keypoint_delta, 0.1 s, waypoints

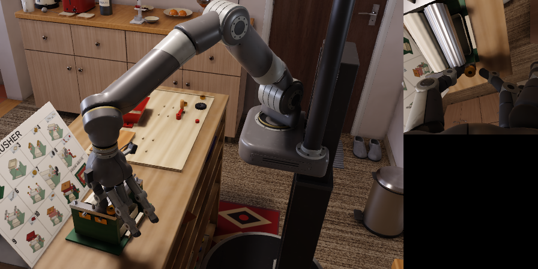R -210 731 791, 0 100 0, 79 1 -61, 38, tips 0 -32 176, 30 125 157, 0 29 178, -30 122 159. Base. Camera 877, 2 53 85, 100 -4 0

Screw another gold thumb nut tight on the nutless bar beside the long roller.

R500501502503500496495500501t500500500i500500500m500500500r500503497 B500500500
